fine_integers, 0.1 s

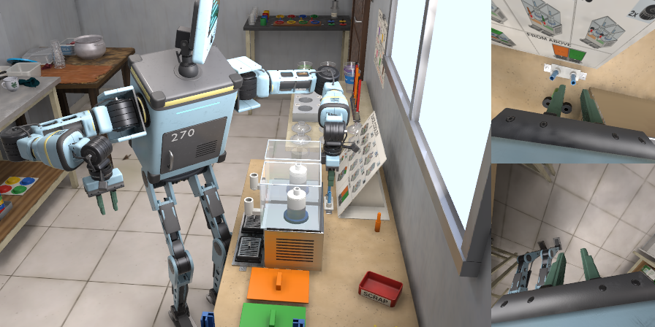R 300 -404 241, 0 0 -100, 0 -100 0, 29. L 422 400 128, 0 0 -100, 79 -62 0, 30. Base. Camera 1612 -660 1109, -75 44 -50, 52 86 -3
30046,-40385,24111,31408,-53,-44,2912,42248,40023,12767,-28229,-13697,24,2977,0,0,0

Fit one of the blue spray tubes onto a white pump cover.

30011,-40410,24123,31409,-51,-42,2912,42243,40024,10467,-28253,-13714,-38,2977,11,-8,2
